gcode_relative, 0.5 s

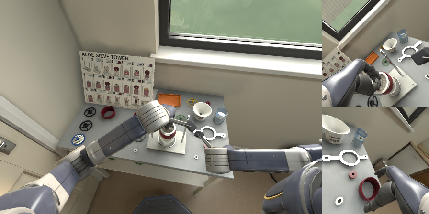R 292 -278 53, 0 0 -100, 42 -91 0, 92, tips 15 -6 125, 24 101 125, 7 100 125, -10 40 66, -21 39 59. L 414 -66 170, -1 0 -100, -92 40 1, 3, tips 16 -36 124, 24 -53 125, 6 -54 125, -10 -43 56, -22 -42 51. Base. Head -5 52. Camera 109 -8 683, 62 -5 -79, -9 -100 0

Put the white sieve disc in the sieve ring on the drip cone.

T1 G91 G1 X0.0 Y0.0 Z0.0 A0.0 B0.0 C0.0 S91.7
T2 G91 G1 X3.8 Y-1.3 Z-3.5 A-0.1 B-0.6 C0.4 S0.0
